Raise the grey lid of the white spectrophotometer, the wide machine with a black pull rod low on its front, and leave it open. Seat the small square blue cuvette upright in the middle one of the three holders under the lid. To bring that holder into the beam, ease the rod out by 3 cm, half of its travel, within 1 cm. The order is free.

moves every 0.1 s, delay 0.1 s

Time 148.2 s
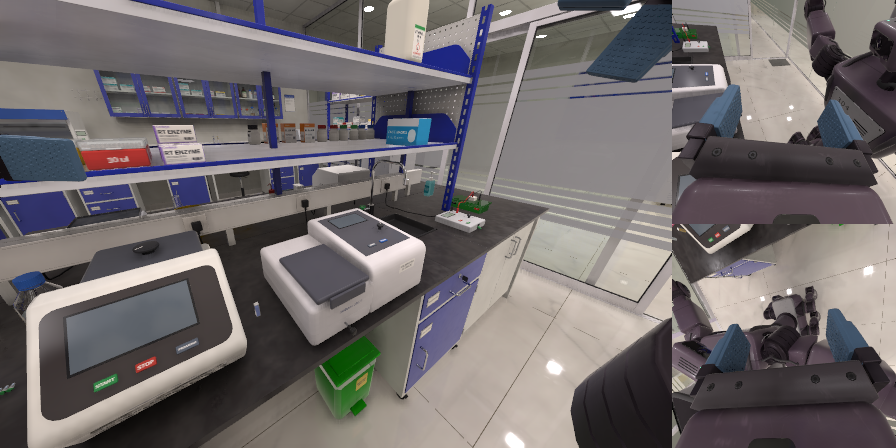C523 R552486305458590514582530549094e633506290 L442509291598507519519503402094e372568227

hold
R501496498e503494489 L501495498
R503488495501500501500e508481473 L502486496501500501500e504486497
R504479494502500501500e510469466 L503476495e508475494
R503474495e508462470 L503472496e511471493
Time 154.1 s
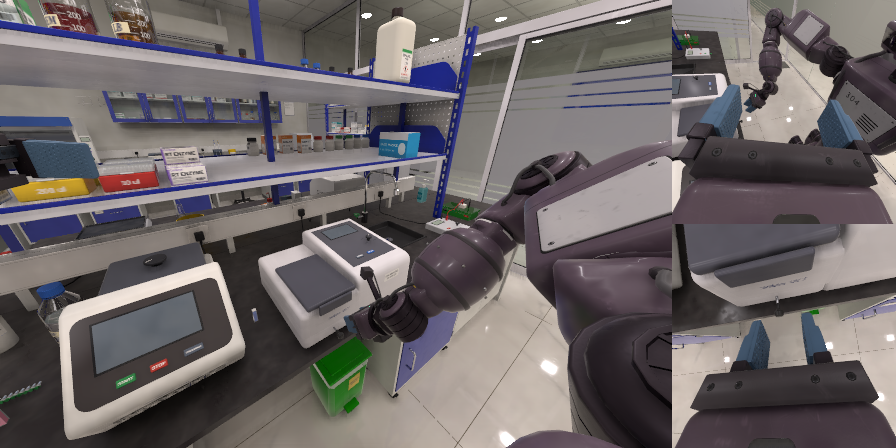C523 R511615357457568560581500558041e595525344 L434511302598507519519503402094e372568233

R487526510
R484532511
R484533511500499500500
R486530510
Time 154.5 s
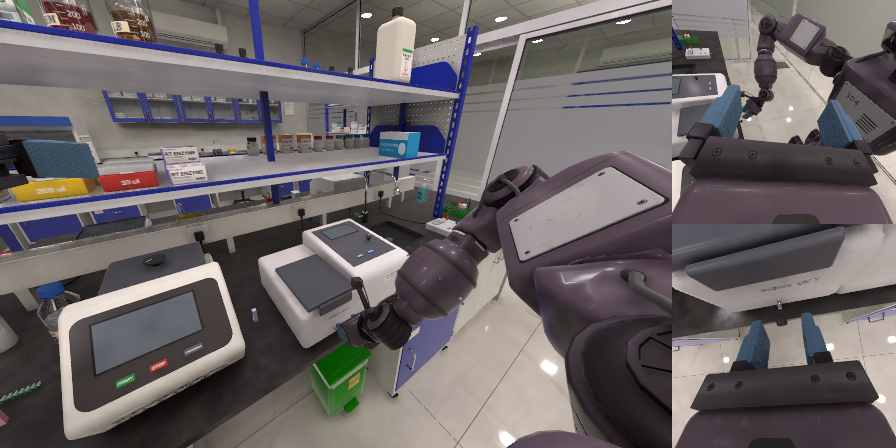C523 R505627360456568559580500559041e586531349 L434511302598507519519503402094e372568232

R489526509
R492521507 L500500500
R495516506
R497511504
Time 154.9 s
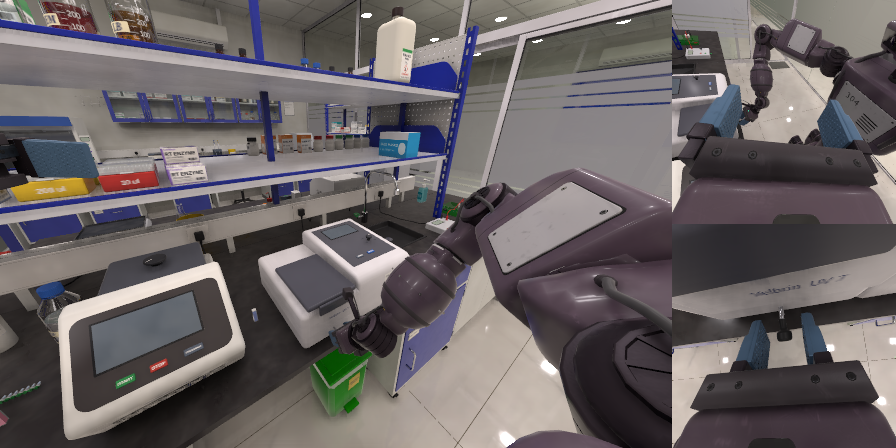C523 R500637364456568559580500560041e578540352 L434511302598507519519503402094e372568232

R498507503
hold
hold
hold
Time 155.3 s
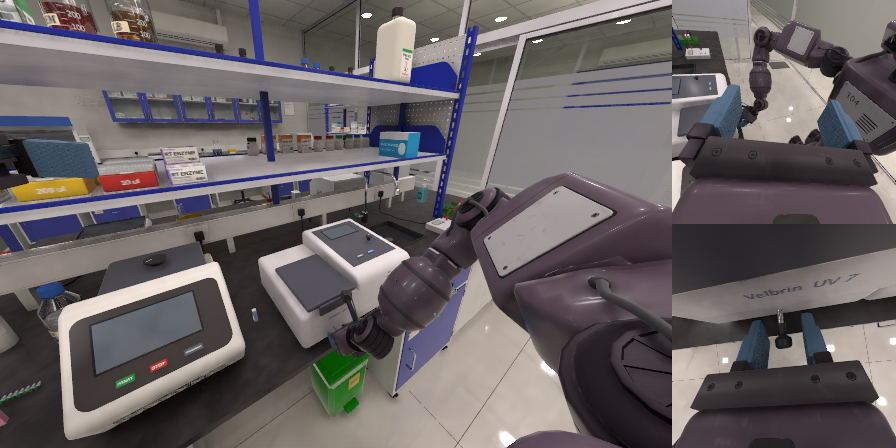C523 R499640365456568559580500560041e576543352 L434511302598507519519503402094e372568232

R500500500500500499460
R500500500
hold
hold
hold
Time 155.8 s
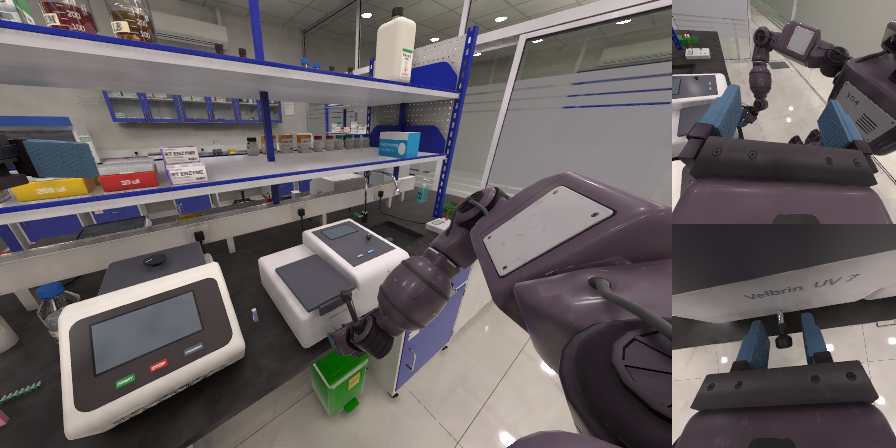C523 R499640365456568559580499560034e576543353 L434511302598507519519503402094e372568232

hold
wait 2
R501500499
R502500498
R505500495
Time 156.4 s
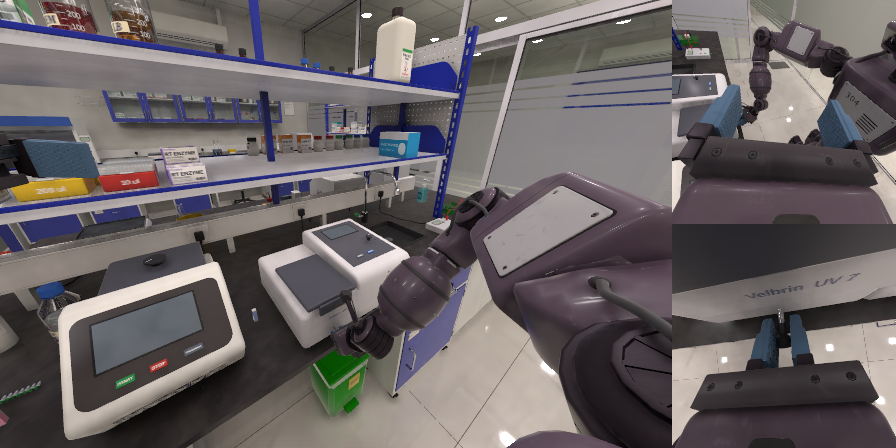C523 R499640365456568559580499560017e576543352 L434511302598507519519503402094e372568232

R507500492
R508500490
R509500490
R507500491
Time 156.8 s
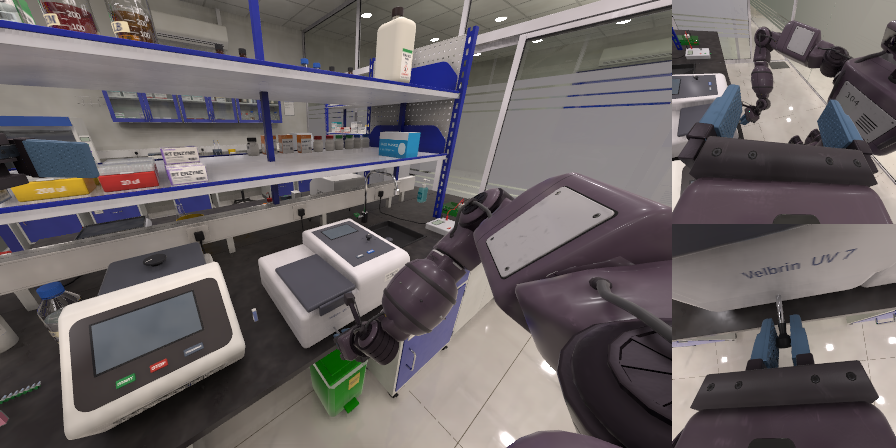C523 R502640361456568559580499560017e578543352 L434511302598507519519503402094e372568232

R506500494
R504500496
hold
hold
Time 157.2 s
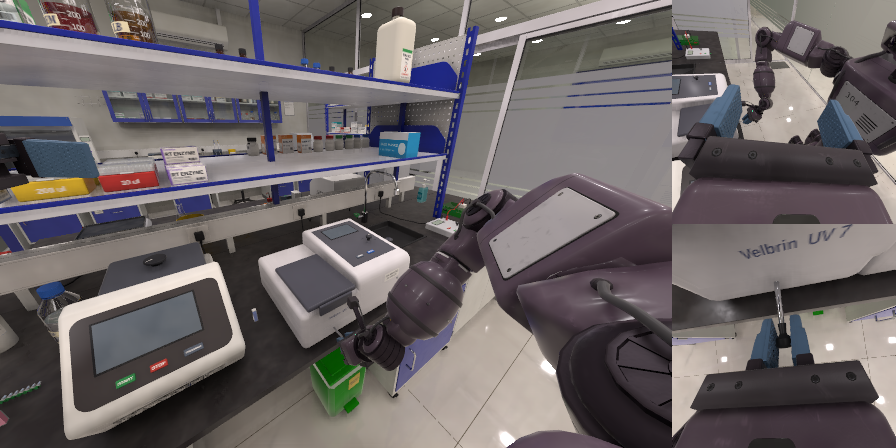C523 R504640359456568559580500560017e580543351 L434511302598507519519503402094e372568233

hold
R501500501500500500525
hold
hold
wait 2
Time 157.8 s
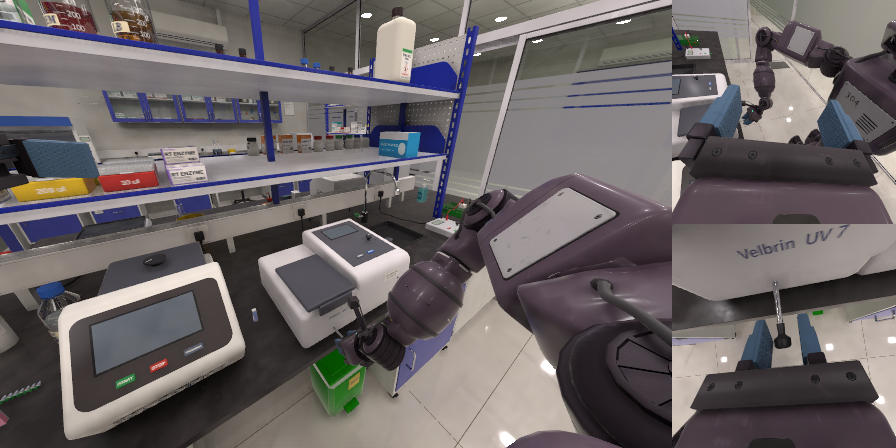C523 R504640359456568559580499560040e580543351 L434511302598507519519503402094e372568232

hold
R499496502
R497489506499500500500e499488501
R495481510498500499500e499480501
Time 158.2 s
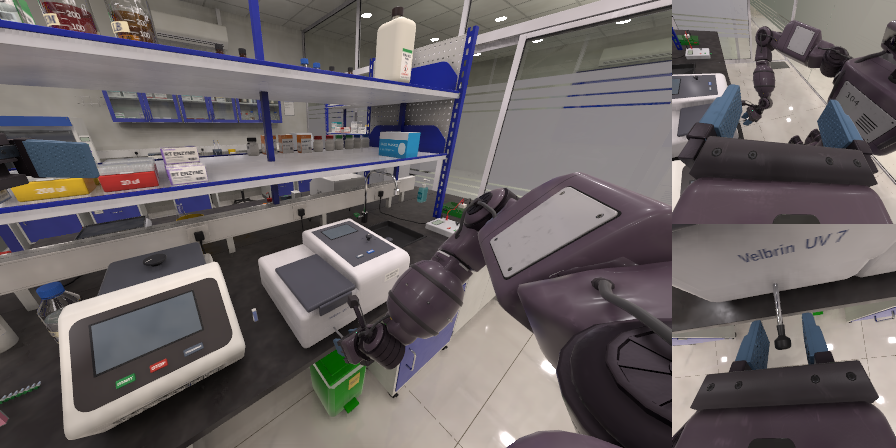C523 R504639360456568559580500560042e580543351 L434511302598507519519503402094e372568232

R493474514498500499500e501477499
R492473514498500499500e501475499
R493477512498500499500e500480499
R494481507498500499500
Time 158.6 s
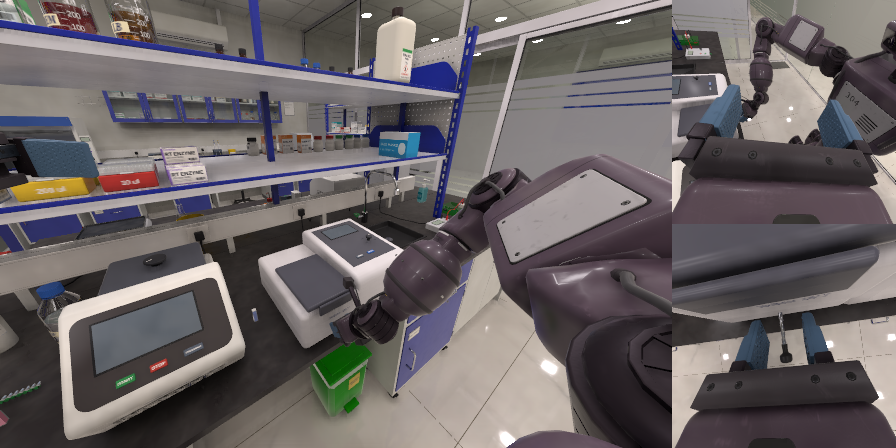C523 R501628365457570557580500560042e580533351 L434510302598507519519503402094e372568233

R496479504
R498476502
R500475500
R498471503
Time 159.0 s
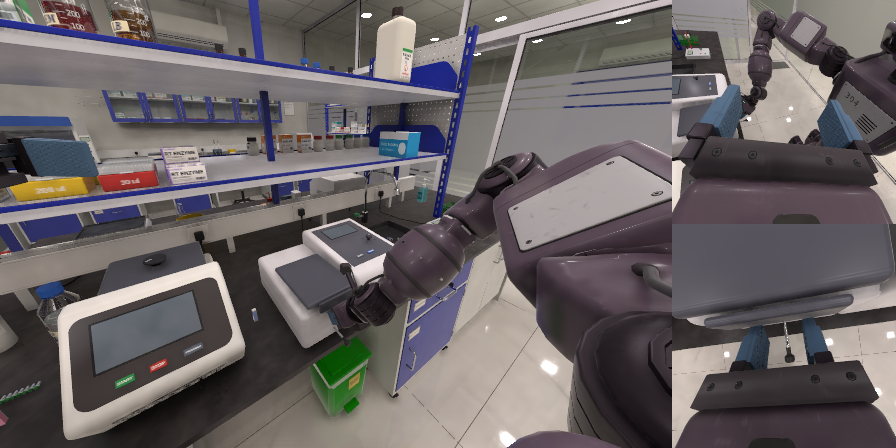C523 R500619367458571556580500560042e582526350 L434510302598507519519503402094e372567233

R495465508500501500500
R491458514500502501500
R488453519501503501500e502472493
R486452523501503501500
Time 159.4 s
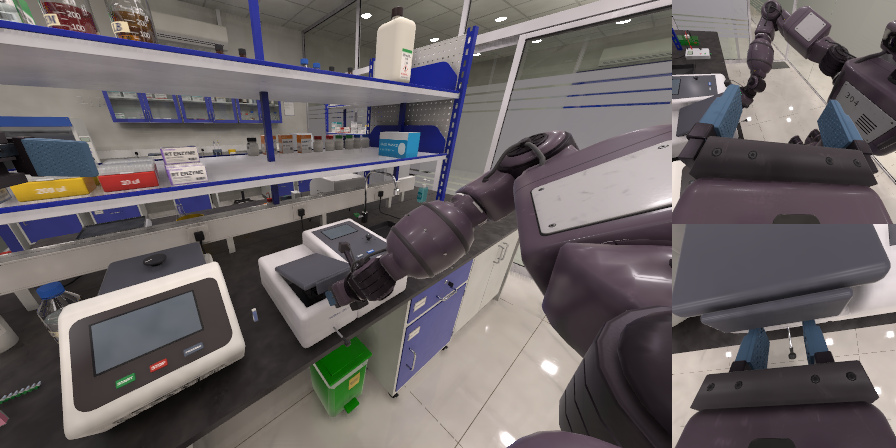C523 R498603370458571556581500559042e586517347 L434510302598507519519503402094e372567233

R485452524501503500500
R483455528500504500500
R480459532
R478463537500503500500
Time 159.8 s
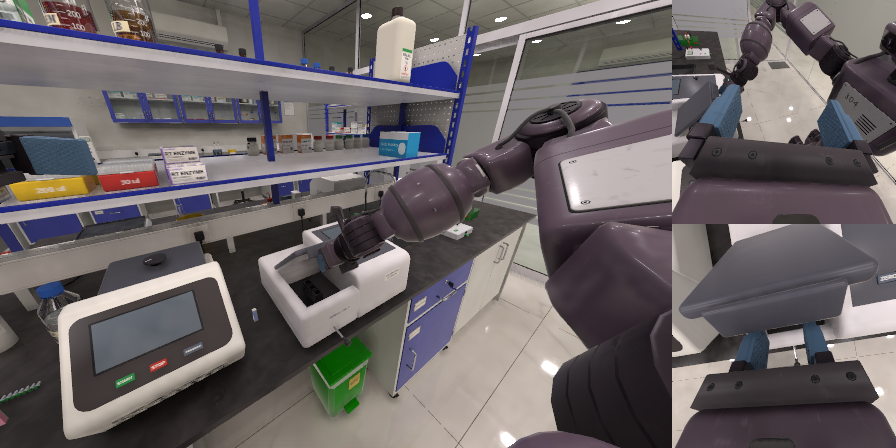C523 R492582378459570559582500557043e587507343 L435510301598507519519503402094e372567233

R476468540500504500500
R474470540e471485506
R474470538501503500500e469486506
R474474539e467490507
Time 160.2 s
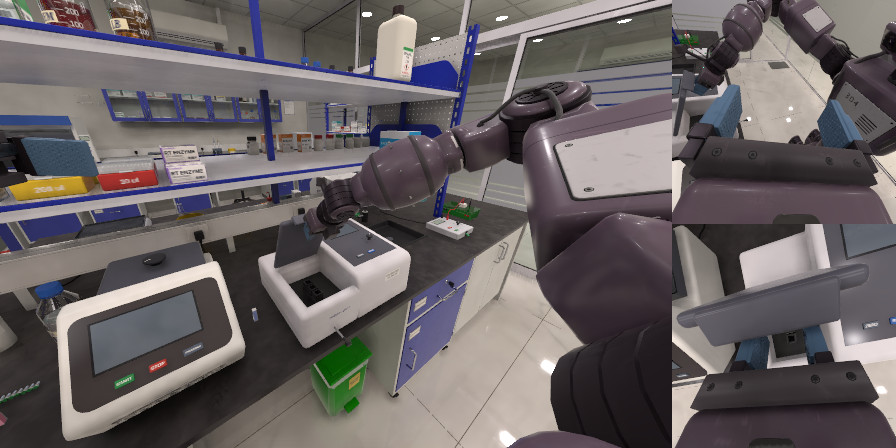C523 R482568394462570560584500554042e579501344 L435510302598507519519503402094e372568232

R472482542501502500500e465495508
R473486542501502501500e466499508
R477490534501502501500e467501507
R483493525
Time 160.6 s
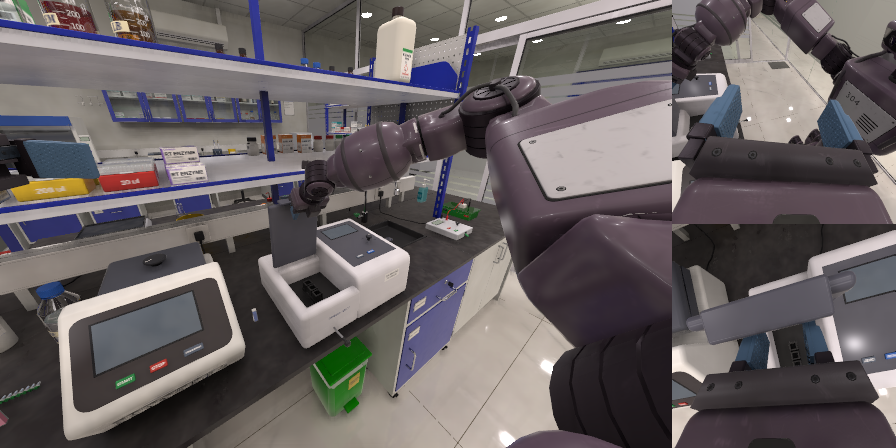C523 R470562411463570562586500551042e564498347 L434511302598507519519503402094e372568232

R488496517501501500500
R494499509
hold
hold
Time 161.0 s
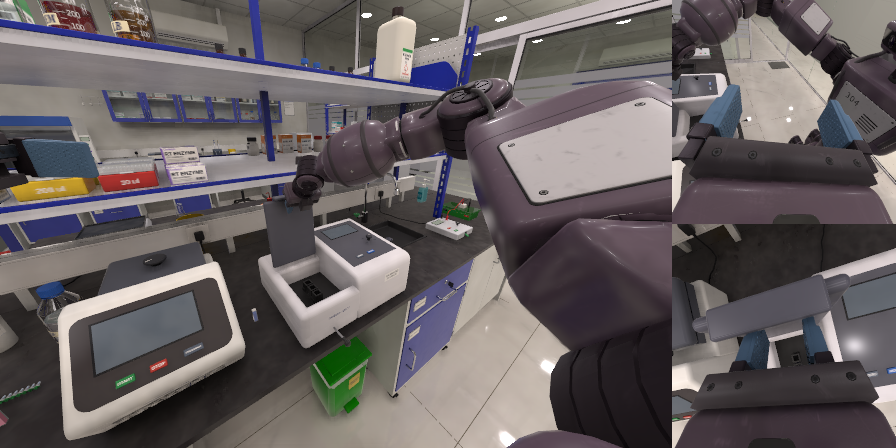C523 R466560417464569563587500550042e556499349 L434510302598507519519503402094e372568232

R500500500
hold
R501502497
R504504491499500500500
R508508480498499499500
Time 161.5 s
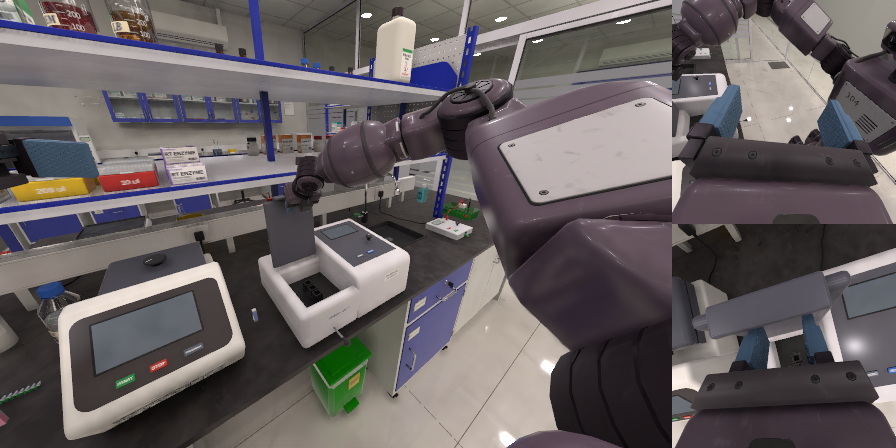C523 R466561416464569563587500550042e556499349 L434511302598507519519503402094e372568232

R511513467497498498500
R508518459496497497500
R501522457495497497500
R490526459495498497500
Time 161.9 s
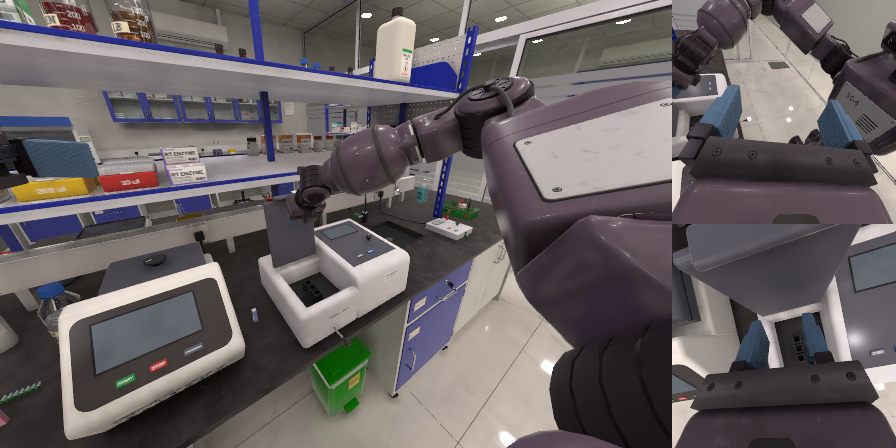C523 R469566402464573558585499553042e562499348 L434510302598507519519503402094e372568233

R480530462495498497500e480502504
R473532464495497497500
R472531465496497497500
R472531466496497497500
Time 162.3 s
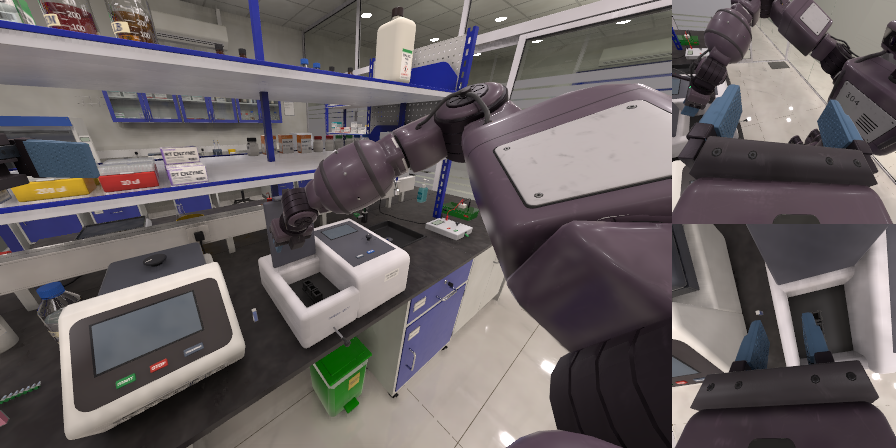C523 R461579386466578552583499556042e555500350 L434511302598507519519503402094e372568233

R473532467496498497500
R474534472496498497500
R476537478496498498500
R479540488497498498500e468522503
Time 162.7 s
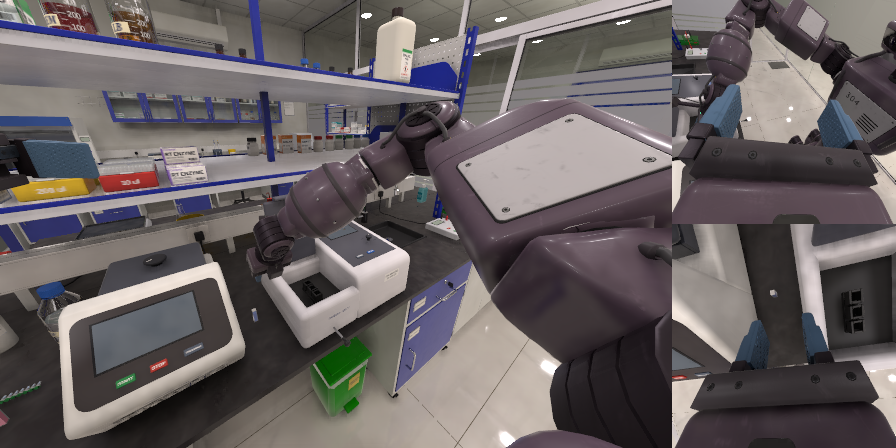C523 R450593373467582546581499559042e541506352 L434511302598507519519503402094e372568233

R483544496e471526503
R485546503499499499500
R488547507
R490539509
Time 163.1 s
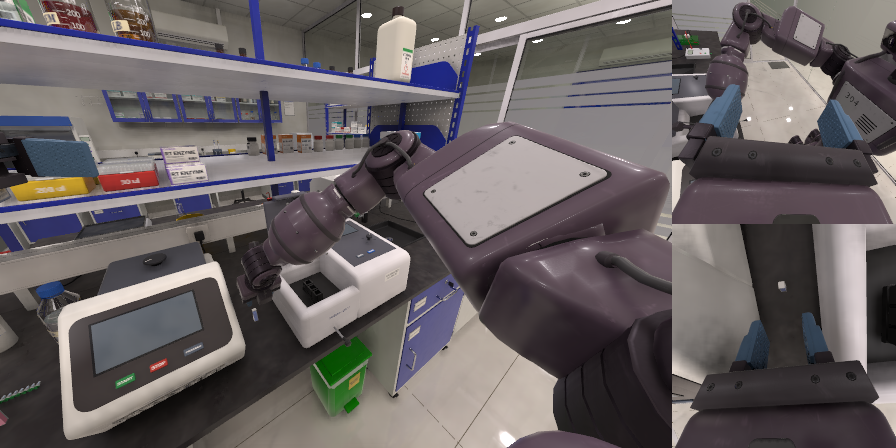C523 R443612371468584543580499560042e528517353 L435510302598507519519503402094e372567232

R494527506
R496514504
hold
hold
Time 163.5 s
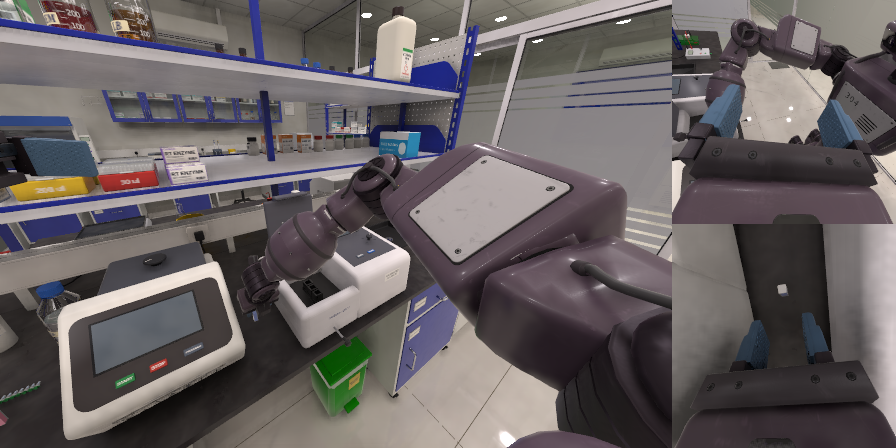C523 R440622373468584543580499560042e523527353 L435510302598507519519503402094e372567232

R500500500
hold
R499502502499500500500
R496505505499499500500
R492511511499499499500
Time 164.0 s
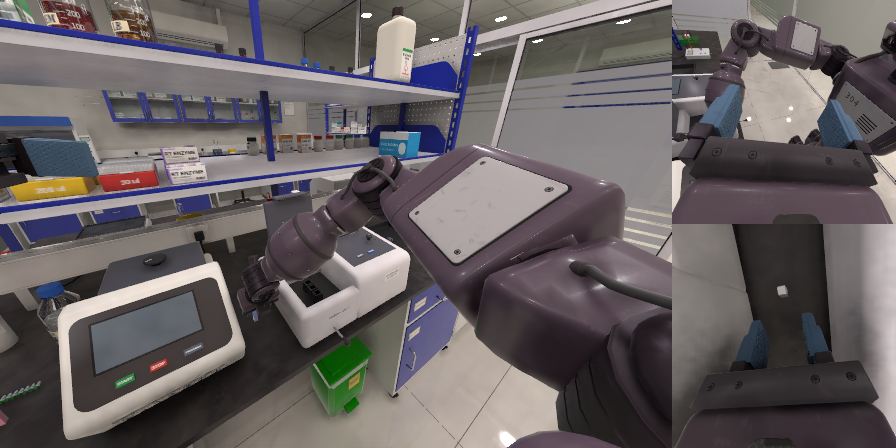C523 R440623374468585543580500560042e523528353 L435510302598507519519503402094e372567233

R486518518499498499500
R484522522499498499500
R485522522499499499500
R488520518499499499500
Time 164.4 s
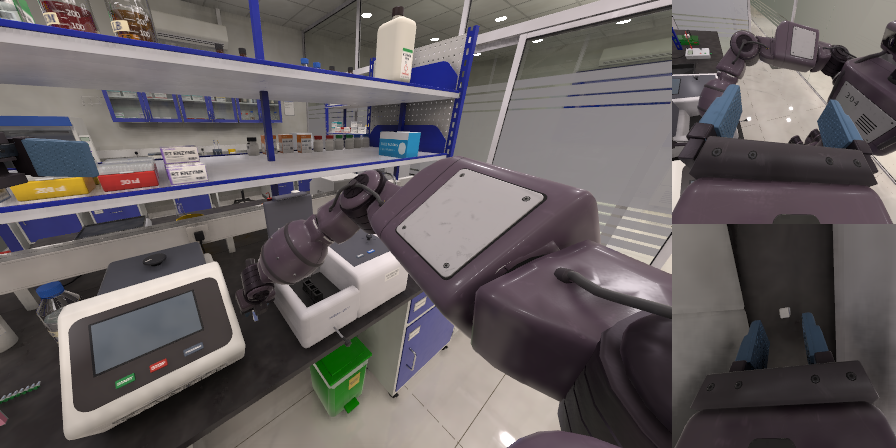C523 R434631381469586540578500562042e517534351 L435510302598507519519503402094e372567232

R491517512
R495513508
R497508505e493507496
R498505502
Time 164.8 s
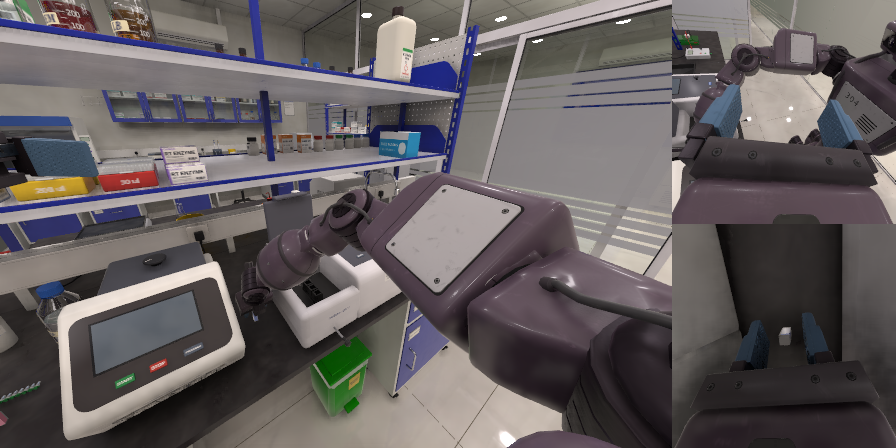C523 R431638386469587539578500563042e512543349 L435510302598507519519503402094e372567232

R499502501
hold
hold
hold
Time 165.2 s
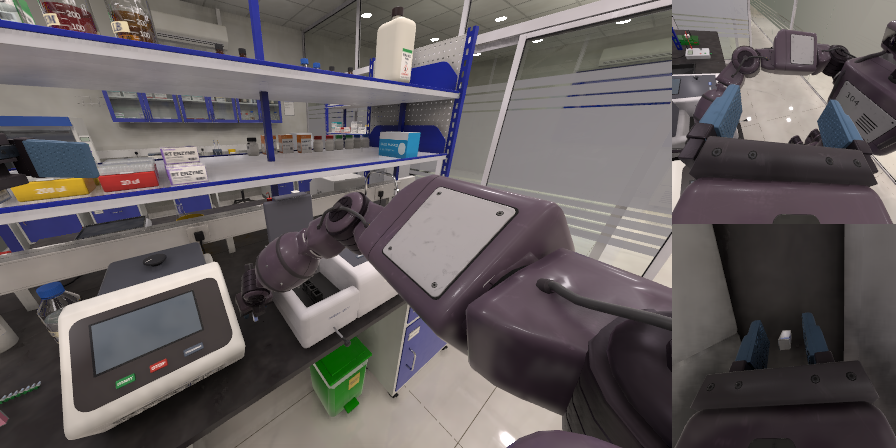C523 R430639386469586539578500563042e510544348 L434511302598507519519503402094e372568232

R500499500500500500460
R500500500500500500460
R500500500500500500460
hold
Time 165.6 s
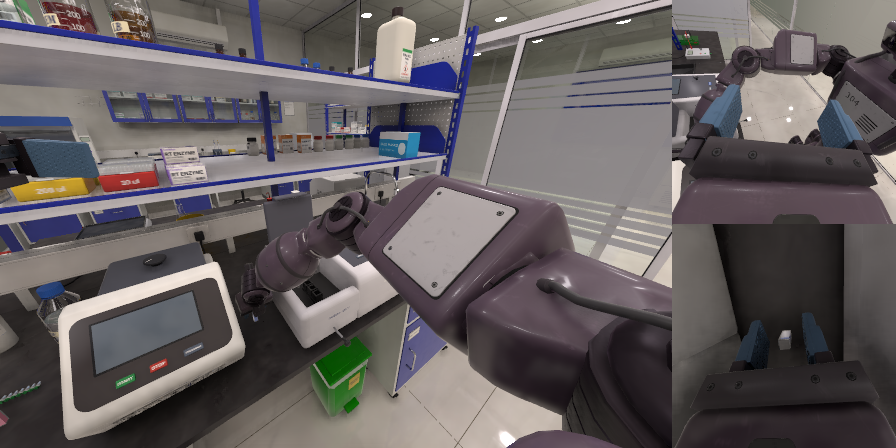C523 R430639387469586539578500563038e510544349 L434511302598507519519503402094e372568232

R500499500500500500469
hold
hold
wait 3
R500494500
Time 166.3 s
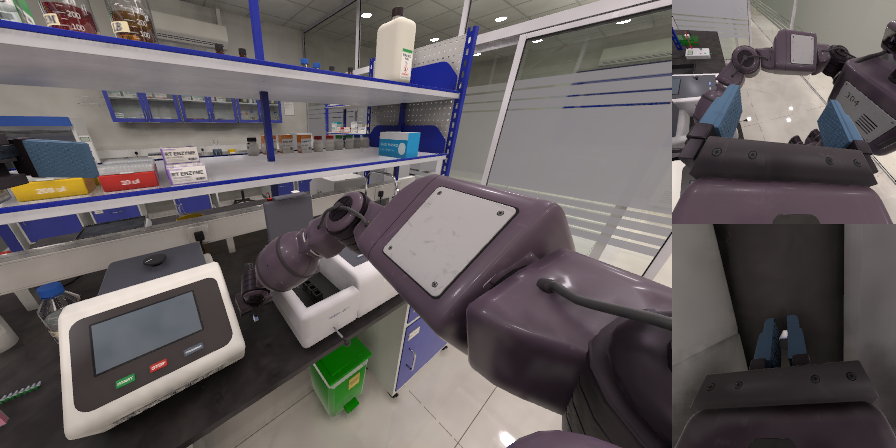C523 R430639387469586539578500563012e510544349 L434511302598507519519503402094e372568232

R500486499
R503473496
R508465491
R512458485
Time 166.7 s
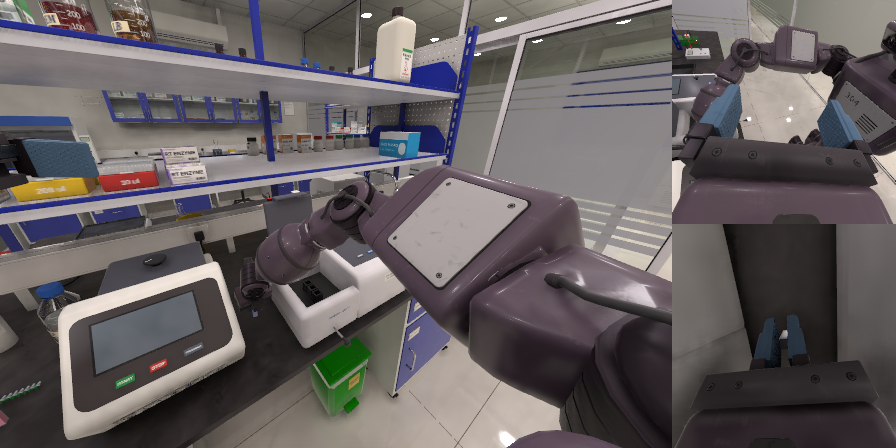C523 R431631385469586540578499563012e512539350 L434511302598507519519503402094e372568232

R517457479e523458505
R518455477e525457503
R519455478499500500500e526460501
R521458482e527464499
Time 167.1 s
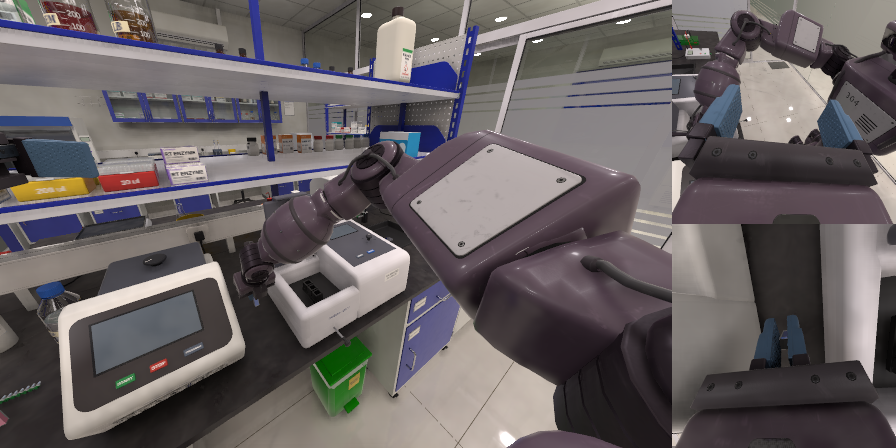C523 R438612377468586540578499563012e522522352 L434510302598507519519503402094e372568232

R523462487
R526469497
R530477507
R535485519499501500500
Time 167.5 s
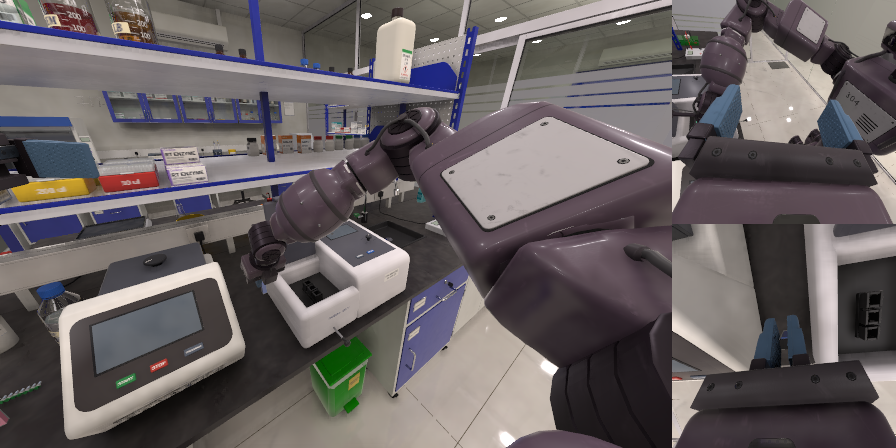C523 R448597374469586540578500563012e534509352 L434511302598507519519503402094e372568233

R538490527500501500500
R539495532500501500500e533496499
R537499532500501500500e528499499
R532507528500501500500e523504500
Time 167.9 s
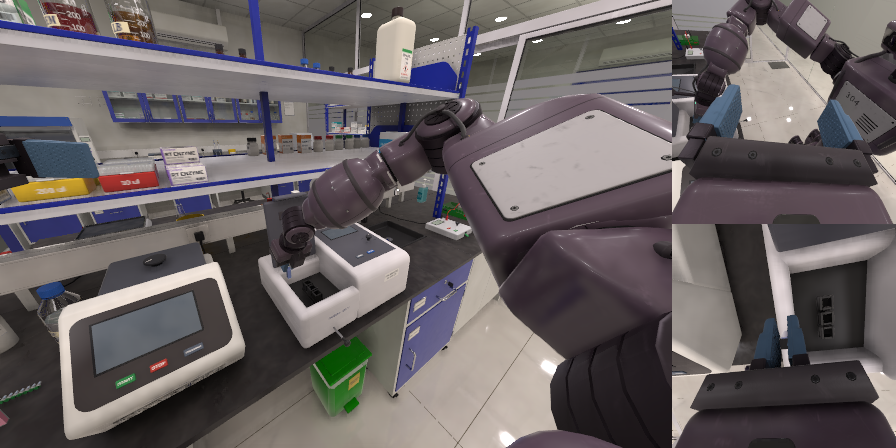C523 R464593386469586540579500562012e549506352 L434511302598507519519503402094e372568232

R526516522e515510502
R519522517501501500500e507512503
R514526511
R509522507500501500500
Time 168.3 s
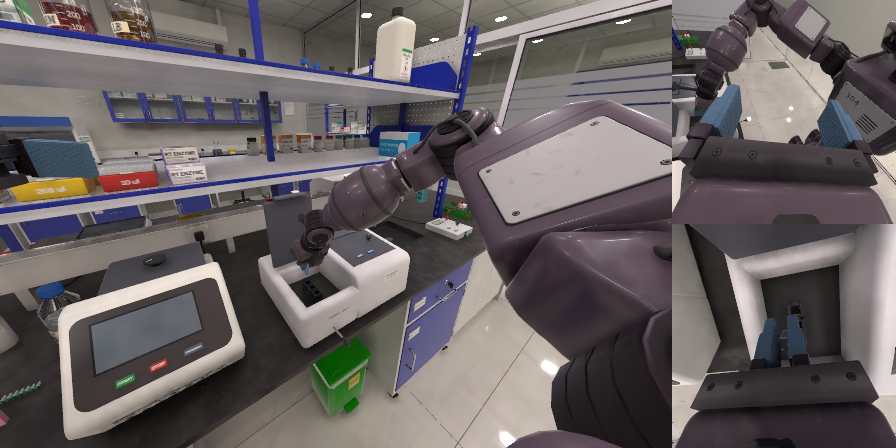C523 R474600395470586540579500561012e556509352 L434510302598507519519503402094e372568233

R506515504
hold
R501502500
hold
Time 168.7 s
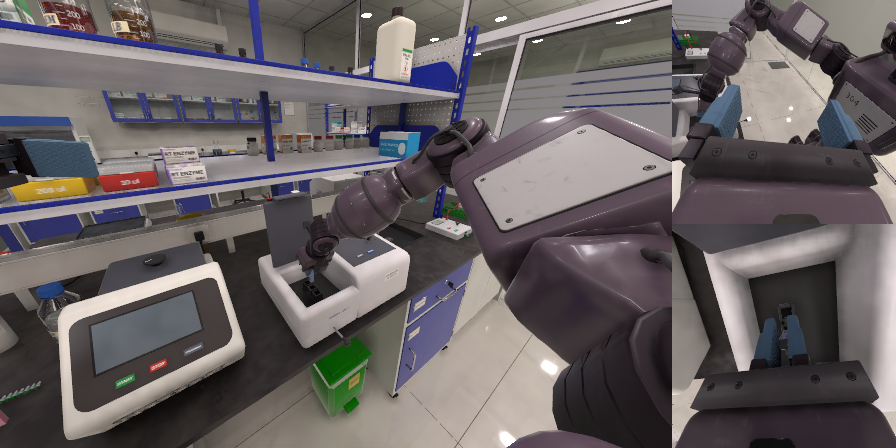C523 R476605396470586540580500560012e556513353 L434510302598507519519503402094e372568233

hold
R501504500
R502508500
R502512500
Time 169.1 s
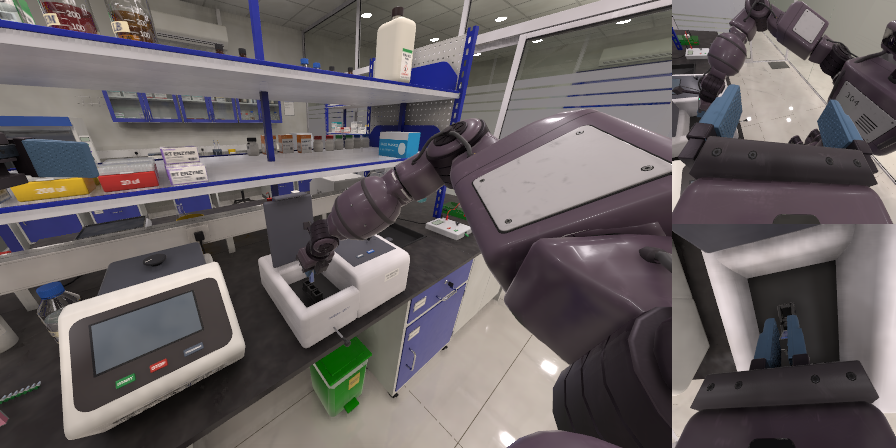C523 R477607396470586540580500560012e556513354 L434510302598507519519503402094e372568233

R501513500
R501513499
R500513500
R500513500
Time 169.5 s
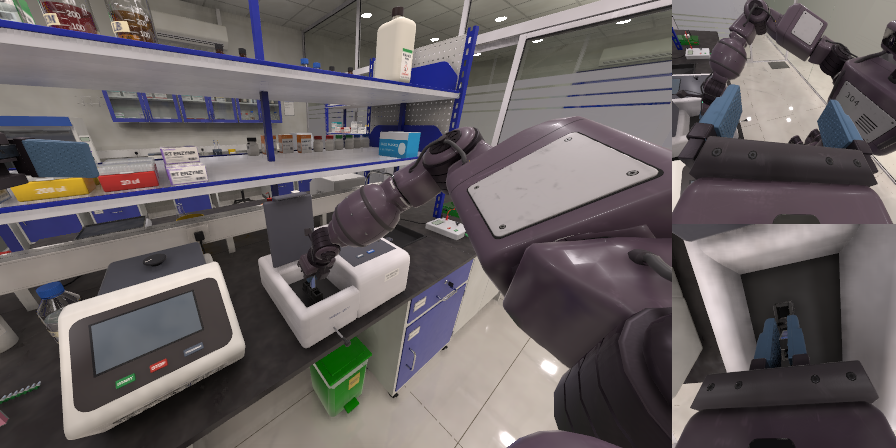C523 R477612396470586540580500560012e556516354 L434510302598507519519503402094e372568232

R500512500
R500508501
R500505500
R500503500
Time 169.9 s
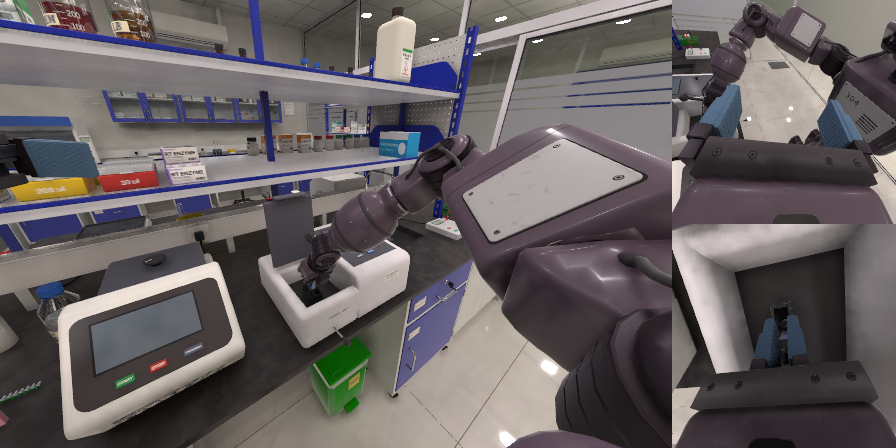C523 R477616396470586540580500560012e554519355 L434510302598507519519503402094e372568232

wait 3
R500500499500500500530
hold
R500500500
hold
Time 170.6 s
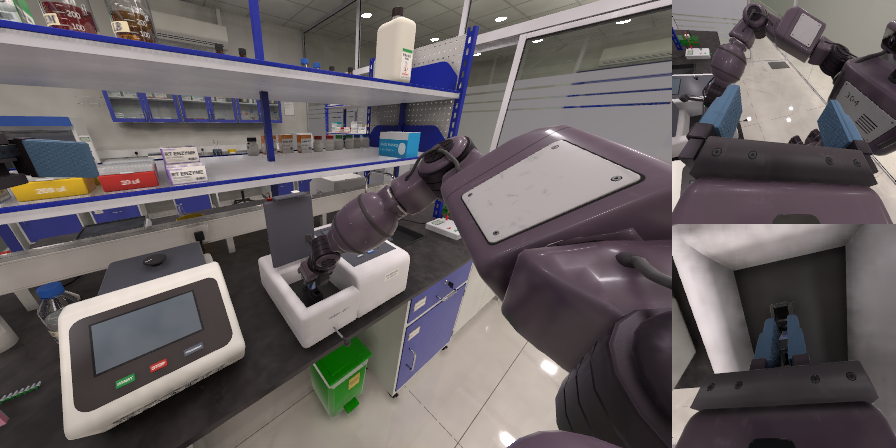C523 R477617396470586540580500560012e554520355 L434510302598507519519503402094e372568232

hold
hold
hold
hold
